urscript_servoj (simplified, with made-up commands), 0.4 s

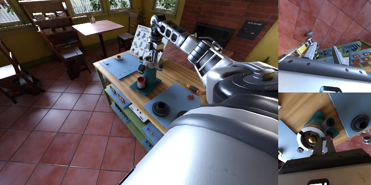R joints 64 59 -44 59 -114 102 -77, 484 -527 1006, 0 0 -100, -93 36 0, 16. L joints 70 62 -69 124 -96 98 -60, 359 240 1003, 0 0 -100, 87 -50 -1, 52. Torso joints 470. Base. Head -42 47. Camera 99 -53 1343, 51 -46 -73, -67 -74 0
right: servoj([1.1124, 1.0253, -0.7685, 1.0229, -1.9836, 1.7789, -1.3402])
right: rq_move(219)
left: servoj([1.2215, 1.0820, -1.2110, 2.1617, -1.6767, 1.7059, -1.0490])
left: rq_move(135)
set_torso([0.470])
set_base([0.000, 0.000, 0.0000])
set_head([-0.7319, 0.8204])

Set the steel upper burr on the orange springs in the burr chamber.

right: servoj([1.0715, 1.1534, -0.7322, 1.1595, -1.9075, 1.8263, -1.3295])
right: rq_move(126)
left: servoj([1.2219, 1.0819, -1.2108, 2.1630, -1.6766, 1.7064, -1.0476])
set_base([0.000, 0.000, -0.0001])
